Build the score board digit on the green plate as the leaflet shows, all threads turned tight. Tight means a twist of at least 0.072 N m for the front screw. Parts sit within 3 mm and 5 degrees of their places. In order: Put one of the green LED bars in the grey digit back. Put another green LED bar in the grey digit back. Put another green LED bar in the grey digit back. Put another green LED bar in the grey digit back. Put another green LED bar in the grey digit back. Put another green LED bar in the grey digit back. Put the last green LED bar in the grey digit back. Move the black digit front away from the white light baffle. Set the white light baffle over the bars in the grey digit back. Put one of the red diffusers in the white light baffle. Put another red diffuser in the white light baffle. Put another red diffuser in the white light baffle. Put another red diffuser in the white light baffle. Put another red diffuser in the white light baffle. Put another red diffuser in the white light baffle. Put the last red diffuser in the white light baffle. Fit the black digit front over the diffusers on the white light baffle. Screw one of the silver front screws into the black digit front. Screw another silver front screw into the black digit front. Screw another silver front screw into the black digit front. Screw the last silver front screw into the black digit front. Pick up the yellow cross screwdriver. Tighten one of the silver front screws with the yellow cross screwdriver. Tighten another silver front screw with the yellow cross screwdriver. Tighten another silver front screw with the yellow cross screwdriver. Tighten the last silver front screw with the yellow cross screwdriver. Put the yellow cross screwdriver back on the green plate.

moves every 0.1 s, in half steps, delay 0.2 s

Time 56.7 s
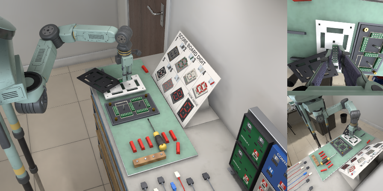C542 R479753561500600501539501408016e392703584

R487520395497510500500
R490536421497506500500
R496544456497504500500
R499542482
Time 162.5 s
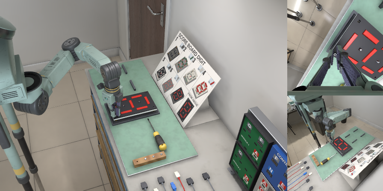C542 R467761510500600500562500579008e416720581

hold
R500500500500490500500
R500500497500450500500
R497500494500406500500e489460500
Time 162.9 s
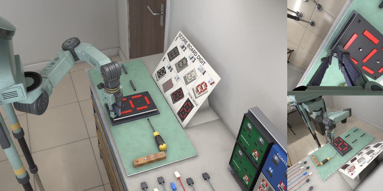C542 R467761510500600500561500579015e416720581

R499498493500380500500
R499498493500376500500
R501500493499376499500
R503500494499374499500
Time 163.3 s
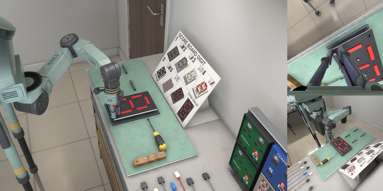C542 R467760509500600500499500600015e414711580

R504500496500378500500
R504500496500376500500
R506500497500374500500e493462490
R507500499499378499500e497484494
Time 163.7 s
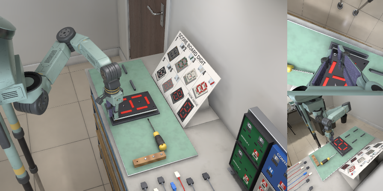C542 R468761507500600501421500561015e412701578

R507500499499378499500e504506501
R506500500500374500500e503500500
R506500503500374500500e503502500
R506500506500374500500e497492497
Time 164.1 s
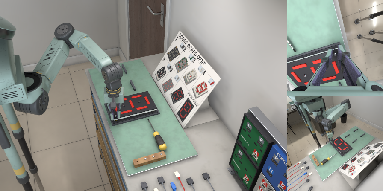C542 R469761507500600500403500477015e412699577

R506500506500374500500e499502501
R504500507500374500500e494494500
R503500506500378500500e497504503
R499498507500376500500e493498501
